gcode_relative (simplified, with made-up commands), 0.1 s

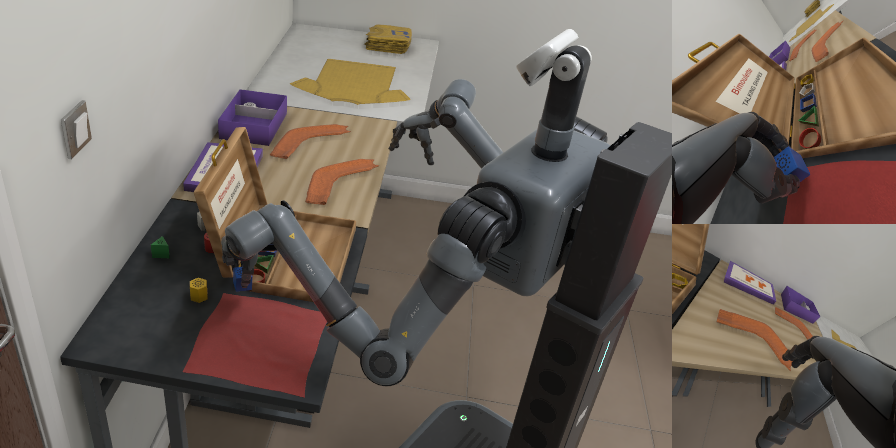R 511 -251 136, 0 0 -100, 100 0 0, 96, tips 17 -13 122, 29 106 123, 6 107 125, -13 40 67. L 513 374 86, 8 1 -100, -83 55 -6, 31, tips 17 -22 123, 26 -70 125, 6 -70 124, -13 -42 57. Base. Camera -396 1210 1102, 50 -64 -58, -76 -65 5

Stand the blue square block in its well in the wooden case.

T2 G91 G1 X7.9 Y-20.8 Z1.0 A-0.4 B0.1 C-2.6 S16.2
